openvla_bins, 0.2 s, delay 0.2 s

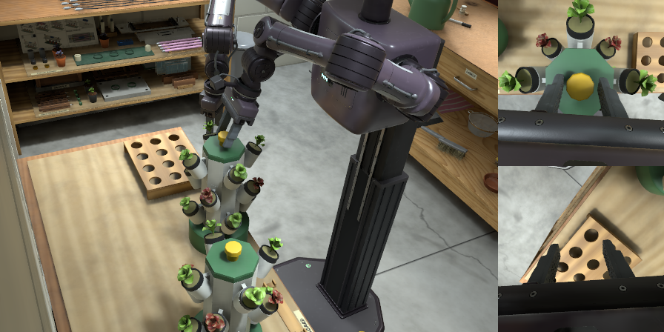R -106 -116 1619, -8 79 61, -34 56 -76, 55. L -61 -73 1342, -40 79 47, -36 -60 71, 44. Base. Camera 1138, 8 -78 -62

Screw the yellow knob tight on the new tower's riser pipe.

128 128 128 128 128 128 129 128 128 128 150 104 84 103 128 128 128
